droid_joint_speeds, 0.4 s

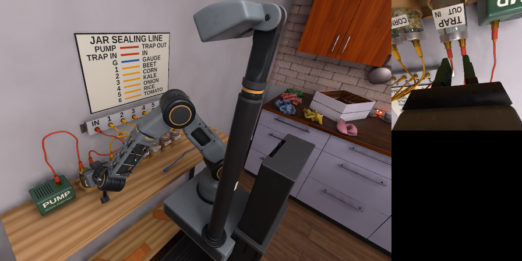R joints -58 31 116 -102 55 144, 445 340 160, 92 -3 -39, 3 100 0, 26. Torso joints 541. Base. Camera -214 551 757, 51 -68 -53, -76 -65 10

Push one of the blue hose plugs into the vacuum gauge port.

[-0.19, -0.39, 0.25, 0.93, 0.25, -0.41, 0.72, 0.000, 0.000, 0.000, 0.000]
